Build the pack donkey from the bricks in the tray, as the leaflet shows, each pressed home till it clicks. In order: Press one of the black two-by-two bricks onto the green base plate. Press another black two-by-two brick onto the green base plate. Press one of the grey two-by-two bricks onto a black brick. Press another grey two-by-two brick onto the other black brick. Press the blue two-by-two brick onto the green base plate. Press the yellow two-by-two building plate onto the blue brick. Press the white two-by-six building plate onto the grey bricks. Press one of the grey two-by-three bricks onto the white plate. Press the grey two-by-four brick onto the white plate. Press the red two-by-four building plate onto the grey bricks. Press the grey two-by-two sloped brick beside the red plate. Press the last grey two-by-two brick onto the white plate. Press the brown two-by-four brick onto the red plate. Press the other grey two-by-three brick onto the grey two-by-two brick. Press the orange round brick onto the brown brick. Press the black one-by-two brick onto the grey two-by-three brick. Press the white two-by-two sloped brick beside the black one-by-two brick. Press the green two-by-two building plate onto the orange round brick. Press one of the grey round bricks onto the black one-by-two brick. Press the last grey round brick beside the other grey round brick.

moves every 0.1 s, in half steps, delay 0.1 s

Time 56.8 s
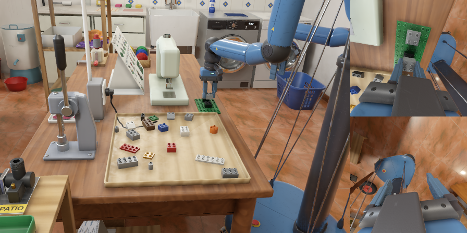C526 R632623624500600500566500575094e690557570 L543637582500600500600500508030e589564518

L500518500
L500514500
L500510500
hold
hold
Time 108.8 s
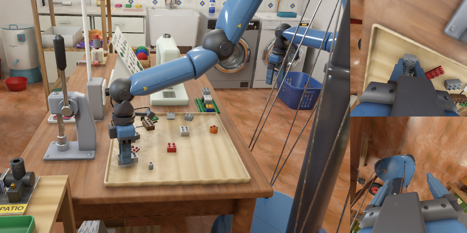C526 R623623604500600500574500568094e675557544 L464642461500600500468500595030e535556486

L557468590500536500500
L563482602500542500500
L568492606500546500500
L568494606502546499500
L566492607502546499500
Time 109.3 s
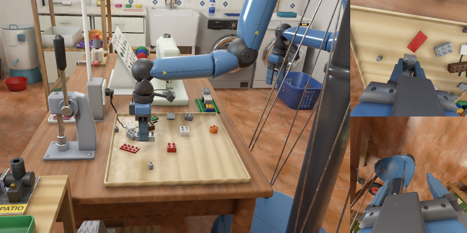C526 R623623604500600500574500568094e675557544 L477634481499600499497501600030e557563496

L565492606502546499500
L568492606502546499500
L568492606502544499500
L566492607502544499500
L566492607502546499500
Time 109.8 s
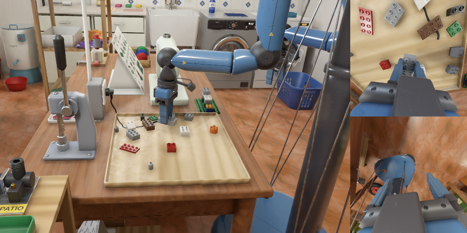C526 R623623604500600500574500568094e675557544 L497632513500600499542501591030e575564498

L568492609502546499500
L566492607502546499500
L568490606502544499500
L566490607503544498500
L566490607503546498500
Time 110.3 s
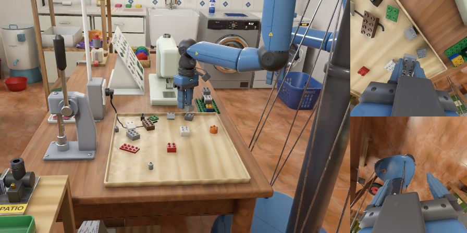C526 R623623604500600500574500568094e675557544 L515630541499600499576501565030e579564493

L568492609502546499500
L568492609502546499500
L566492607502544499500
L562492601502542499500
L554494589501538497500
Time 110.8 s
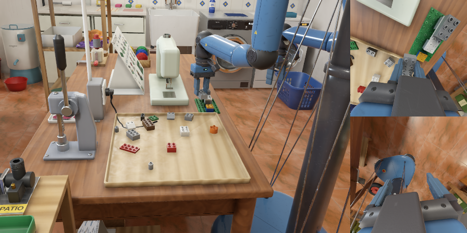C526 R623623604500600500574500568094e675557544 L533627570499600500596501529030e571564500

L539504563501526497500
L522516536502514499500
L510514515
hold
hold
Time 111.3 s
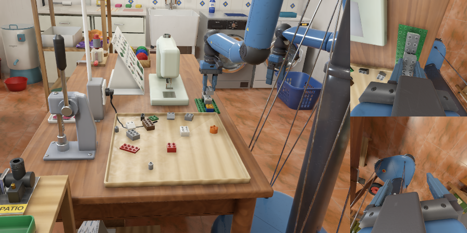C526 R623623604500600500574500568094e675557544 L543629585500600500600500508030e568564509

hold
L499500498500502500500
L499502498498502501500
L497512499
L498524501
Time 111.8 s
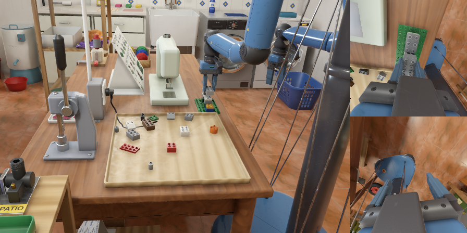C526 R623623604500600500574500568094e675557544 L543629584500600500600500507030e568564509

L500524500
L501518502
L501514502
L499510503
L500506500
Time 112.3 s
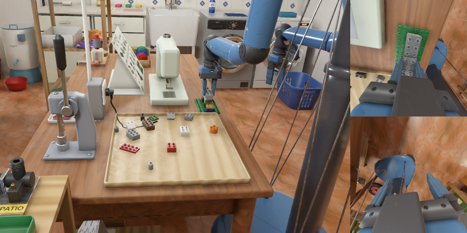C526 R623623604500600500574500568094e675557544 L542635585500600500600500507030e568564510

hold
hold
L500500500
L500498500
L500500500
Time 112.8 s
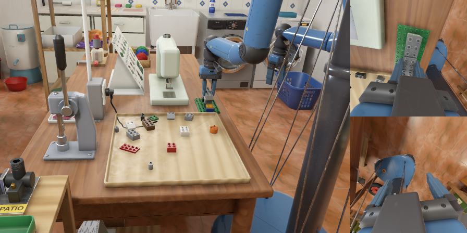C526 R623623604500600500574500568094e675557544 L542635585500600500600500507030e568563510

L500504500
L502512499
L502520499
L502526499
L500528500
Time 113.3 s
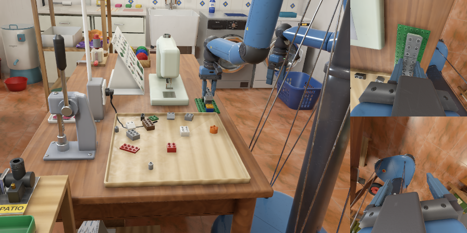C526 R623623604500600500574500568094e675557544 L542636585499600500600501507031e568563511

hold
hold
L501510497
L501502497499500498510
L502500499
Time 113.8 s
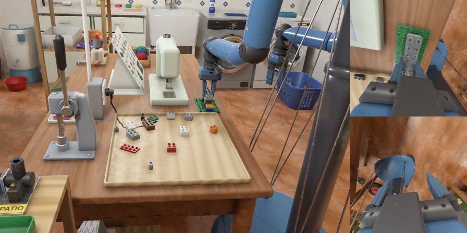C526 R623623604500600500574500568094e675557544 L542636585500600500600500507030e567563511

hold
L502500499500500500500
hold
hold
L500496500
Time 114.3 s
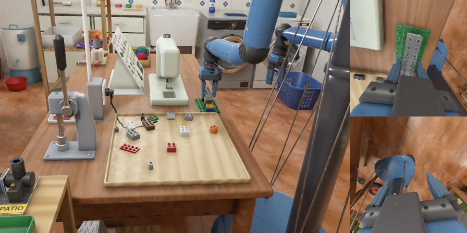C526 R623623604500600500574500568094e675557544 L543636585500600500600500507040e568563511

L500474500
L495452493500500500535
L473452465500506500500
L449464433500510500500
L432484411500512500500
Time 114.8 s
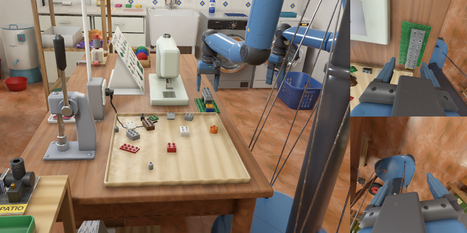C526 R623623604500600500574500568094e675557544 L538628580500600500600500504075e568564507

L421500399500514500500
L420508395500516500500
L421510396498516501500
L420510397498516501500
L419510396498516501500
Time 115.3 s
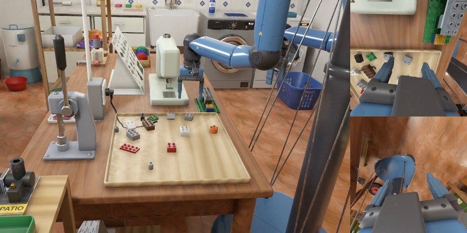C526 R623623604500600500574500568094e675557544 L517628553501600501600499491075e573564497

L419510393498516501500
L419508393498516501500
L418508394497516502500
L418510394497516502500
L419508396499514503500
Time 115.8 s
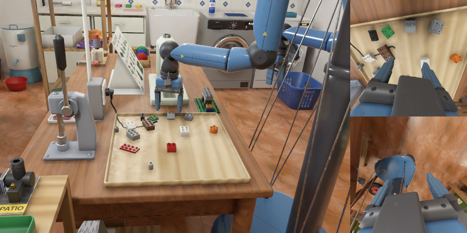C526 R623623604500600500574500568094e675557544 L495630525501600500597499476075e571564499

L419508396499514503500
L418508394498516501500
L419508396498516501500
L422508401498514501500
L430508409498514501500
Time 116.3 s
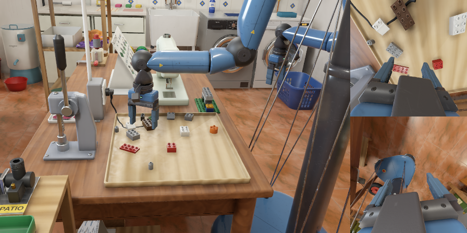C526 R623623604500600500574500568094e675557544 L473633497500600501593500462075e554563499

L451514436498510501500
L473520465
L489516484498502501500
hold
hold
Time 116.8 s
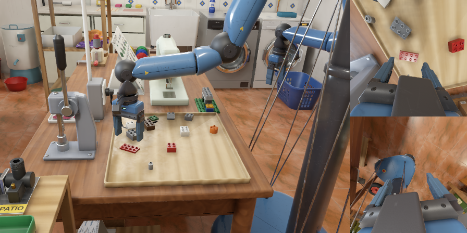C526 R623623604500600500574500568094e675557544 L464637485500600501590500457075e541559495

L500498500498500501500
hold
L500502500
L500516500
L498532501
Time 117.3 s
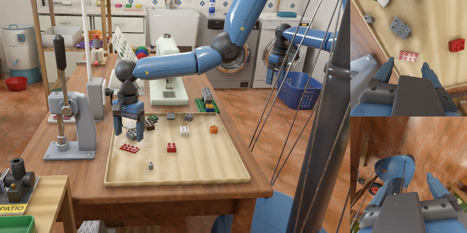C526 R623623604500600500574500568094e675557544 L464637485500600500590500457075e541559495

L500540500
L501542502
L500538500
L500528500
L500514500
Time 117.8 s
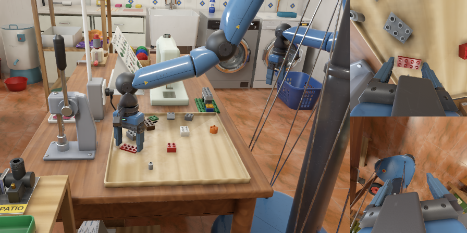C526 R623623604500600500574500568094e675557544 L464648485500600500590500457075e537557494

L500504500
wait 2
L500498500500500500476
hold
L500500500
hold
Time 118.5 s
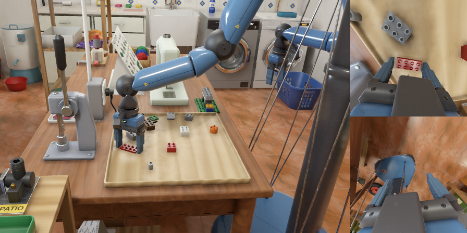C526 R623623604500600500574500568094e675557544 L464649485500600500590500457075e536557494

hold
hold
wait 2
L500476500
L503452505
L520440525500496500500
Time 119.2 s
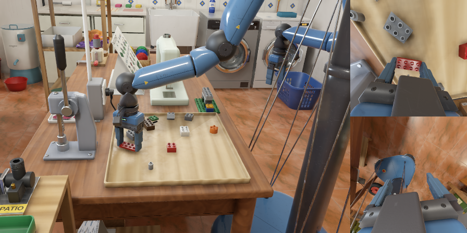C526 R623623604500600500574500568094e675557544 L464645485500600500590500457063e537558494

L539442553500492500500
L559460579500490500500
L570478595499488498500
L575488602501486497500
L573488603502486499500
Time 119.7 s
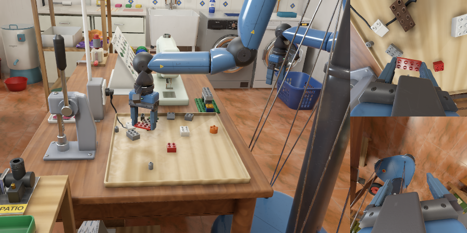C526 R623623604500600500574500568094e675557544 L477634503499600499594500465063e555563499

L575488602502486499500
L575488602502486499500
L575490602502486499500
L575488602502486499500
L575488602502486499500
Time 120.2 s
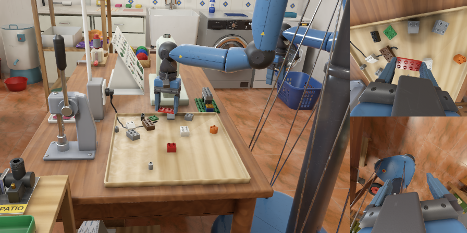C526 R623623604500600500574500568094e675557544 L497631531499600499597500478063e570564499

L575488602502484499500
L573488603502484499500
L575488602502486499500
L575488602502486499500
L573488603502486499500
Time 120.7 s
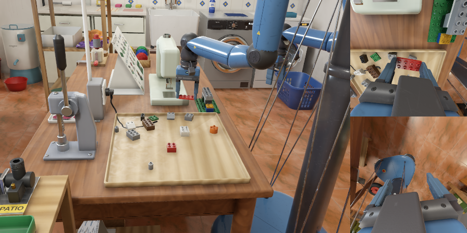C526 R623623604500600500574500568094e675557544 L518627558499600499600501491063e572564499

L574488604501486497500
L573486603501486497500
L570488595502488499500
L562492583502488499500
L544504560502492499500
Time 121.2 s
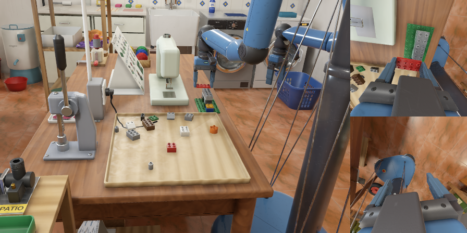C526 R623623604500600500574500568094e675557544 L537624585499600499600501504063e567564509

L524514535502496499500
L510512515
hold
hold
hold
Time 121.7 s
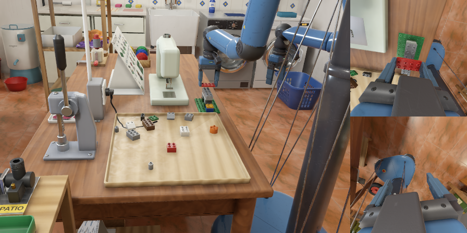C526 R623623604500600500574500568094e675557544 L542626592500600500600500507063e566563516

hold
L500514500
L500526500500498500500
L500524500
L501518502
L501514502
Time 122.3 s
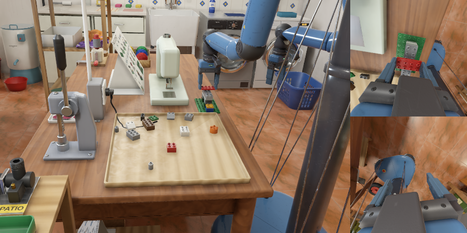C526 R623623604500600500574500568094e675557544 L542630592500600500600500508063e566562516

L500510500
hold
hold
hold
L500510500
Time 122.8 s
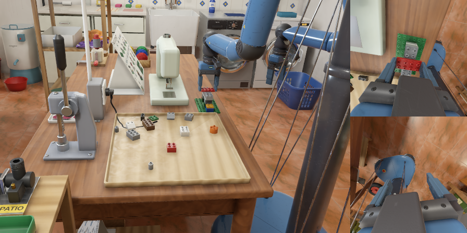C526 R623623604500600500574500568094e675557544 L542632592500600500600500508063e566562516

L500514500
L500516500
L500516500
hold
hold
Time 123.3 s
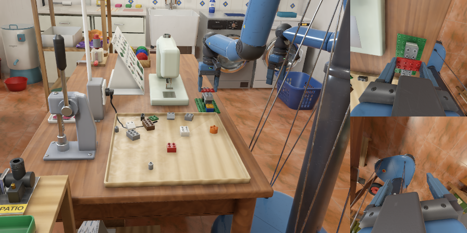C526 R623623604500600500574500568094e675557544 L542633592500600500600500508063e566562517

L499510498
L499502498499500498510
L499502498500500500509
L500502500500500500500
hold
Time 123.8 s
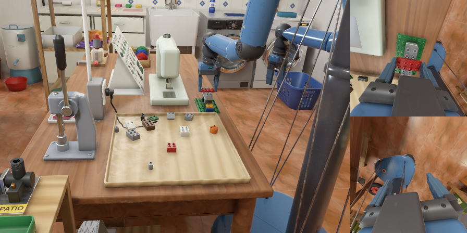C526 R623623604500600500574500568094e675557544 L542633592500600500600500508065e566563516

hold
L500498500
L500494500
L499474498
L499456496500494500471
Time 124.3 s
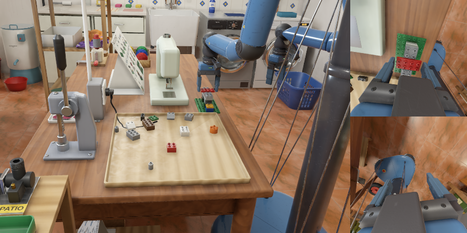C526 R623623604500600500574500568094e675557544 L542632592500600500600500508072e566562516

L493458483500474500500
L485472467500452500500
L482486459500440500500
L481494458500436500500
L481498458500434500500
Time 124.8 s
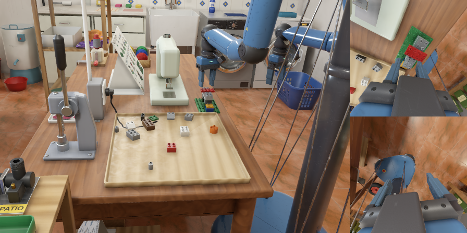C526 R623623604500600500574500568094e675557544 L539624584500600500590500544043e567563511

L479500456500434500500
L479500456498434501500
L481500458498434501500
L482500456500434500500
L479498456500436500500
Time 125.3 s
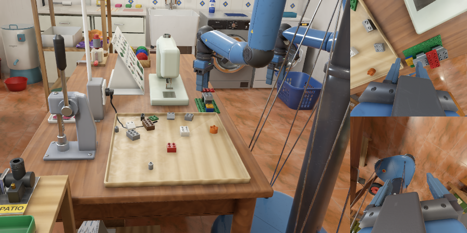C526 R623623604500600500574500568094e675557544 L533624573500600500546500589043e570564502

L479498456500436500500
L479500456500434500500
L481500458500434500500
L481500458500434500500
L479500456500434500500
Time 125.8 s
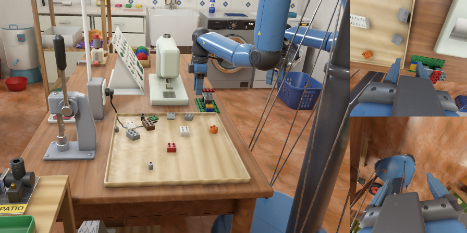C526 R623623604500600500574500568094e675557544 L528623562500600501492499600043e573564496

L479500456498434501500
L477502460498436501500
L472504466500436500500
L458514478500434500500
L446522491500434500500
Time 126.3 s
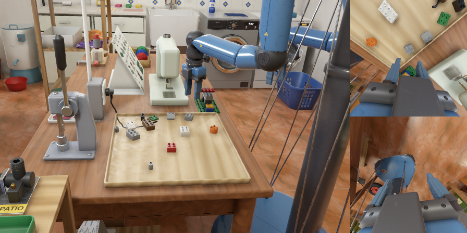C526 R623623604500600500574500568094e675557544 L520624550500600501430500572043e577564493

L438528499498434501500
L437528500498436501500
L441526499500440500500
L448526499500446500500
L463528499498462501500
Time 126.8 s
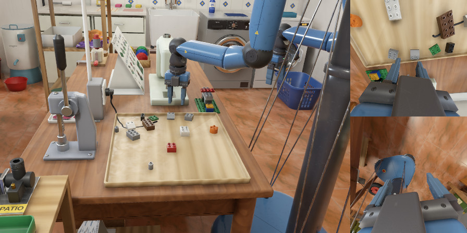C526 R623623604500600500574500568094e675557544 L504632550501600500402500519043e568564501

L478528500499478503500
L493518500
hold
hold
L500498500500500500500
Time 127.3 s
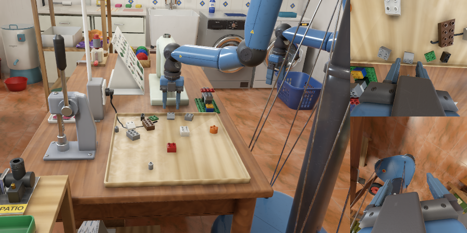C526 R623623604500600500574500568094e675557544 L500637550500600500400500504043e564564504

hold
L500512500
L500536500
L500548500
L500546500
L500532500
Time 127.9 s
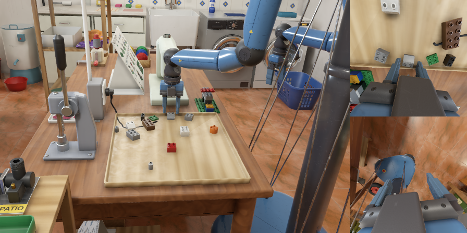C526 R623623604500600500574500568094e675557544 L500643550500600500400500504043e563564505

hold
hold
L502498499500500500476
L502500499
hold
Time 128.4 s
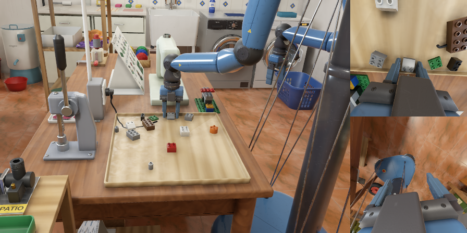C526 R623623604500600500574500568094e675557544 L500647550500600500400500504043e562564505

hold
hold
hold
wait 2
L500474500
L502450499500504500500
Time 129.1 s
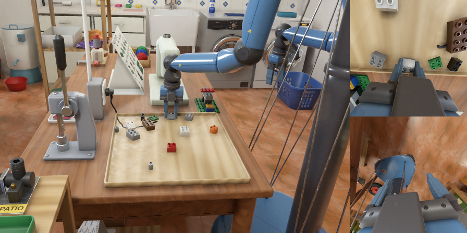C526 R623623604500600500574500568094e675557544 L500647549500600500400500504030e562564505

L513440487500522500500
L525444473500544500500
L532456466500558500500
L536468463499564498500
L541476467499566498500
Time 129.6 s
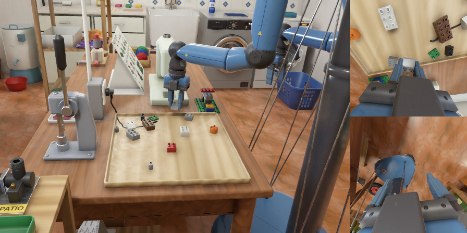C526 R623623604500600500574500568094e675557544 L505633544499600500408499538030e570564500

L545480477500566500500
L552482494500566500500
L557484509499568498500
L565488528499568498500
L574492544502566499500
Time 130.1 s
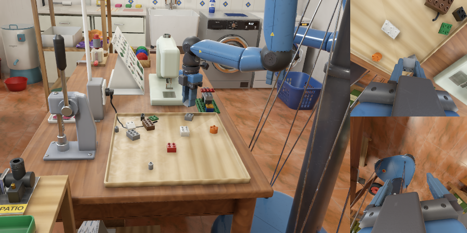C526 R623623604500600500574500568094e675557544 L519627541500600500449500586030e580564492

L581496561502566499500
L585498575499566498500
L588500583501566497500
L587500584502566499500
L577500583502566499500
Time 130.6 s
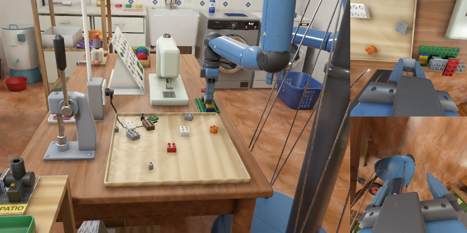C526 R623623604500600500574500568094e675557544 L542627559500600499510501599030e577563487

L564496582501566497500
L544494579501566497500
L525494575501566497500
L502492569502566499500
L484490565502566499500
